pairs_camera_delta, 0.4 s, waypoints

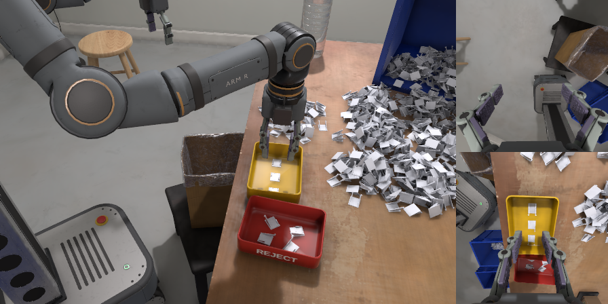R 104 -4 745, 1 73 68, 99 11 -13, 40. L -219 -373 1171, 1 73 68, 57 55 -61, 106. Camera 1339, -1 -73 -68

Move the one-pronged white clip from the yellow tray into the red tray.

R: position x=+0 y=+5 z=+5 rotation rx=+0.0 ry=+0.0 rz=+0.0 | L: position x=+0 y=+5 z=+5 rotation rx=+0.0 ry=+0.1 rz=-0.1
